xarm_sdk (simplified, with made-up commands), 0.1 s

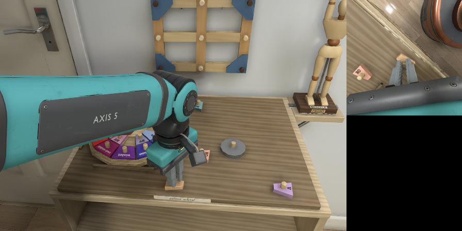R 497 -176 42, 0 -1 -100, -86 51 -1, 11. Camera 81 -276 541, 78 18 -60, 20 -98 -4
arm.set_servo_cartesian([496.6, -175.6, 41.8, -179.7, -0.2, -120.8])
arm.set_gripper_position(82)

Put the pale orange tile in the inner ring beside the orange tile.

arm.set_servo_cartesian([497.6, -174.6, 64.6, -179.7, -0.2, -120.8])
arm.set_gripper_position(0)
